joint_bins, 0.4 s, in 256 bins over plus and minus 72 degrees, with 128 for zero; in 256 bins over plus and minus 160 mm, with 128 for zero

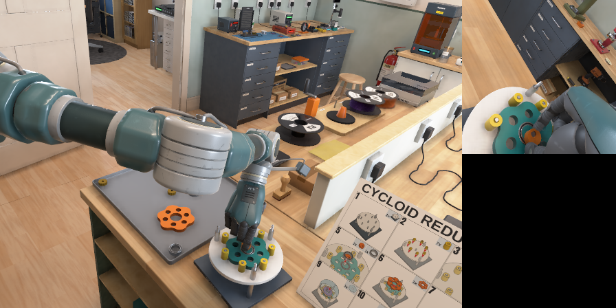R joints 88 64 -110 85 -95 106 -10, 427 -446 98, -2 0 -100, -85 -52 2, 7, tips 16 32 124, 16 63 125, 7 45 63, -10 43 56, -22 42 51. Torso joints 774. Base. Camera -46 -775 659, 65 56 -51, 70 -70 12

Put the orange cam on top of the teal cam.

128 128 128 128 128 128 128 23 127 114 132 126 142 132 128 128 128 128 128 128 128 128 128 128 128 128 128
